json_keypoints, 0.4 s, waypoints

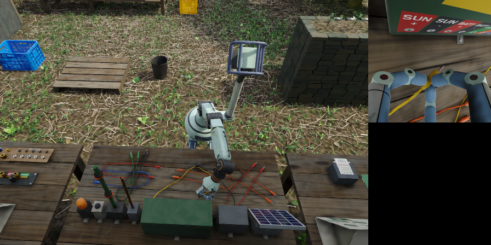R 708 -29 52, 25 -45 -86, -55 -80 25, 10, tips 0 -14 132, 10 6 131, -11 8 132. Base. Camera 1340 -92 1359, -67 -4 -74, -6 100 0
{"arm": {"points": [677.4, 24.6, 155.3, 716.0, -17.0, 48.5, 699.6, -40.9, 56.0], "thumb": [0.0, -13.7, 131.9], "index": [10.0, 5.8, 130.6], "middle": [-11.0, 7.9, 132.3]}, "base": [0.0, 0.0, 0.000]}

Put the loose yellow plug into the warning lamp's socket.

{"arm": {"points": [653.0, -55.1, 182.6, 696.4, -97.8, 78.7, 687.7, -115.0, 84.1], "thumb": [0.0, -9.7, 128.9], "index": [8.1, 4.8, 129.6], "middle": [-5.0, 1.0, 126.3]}, "base": [-0.1, 0.4, 0.000]}
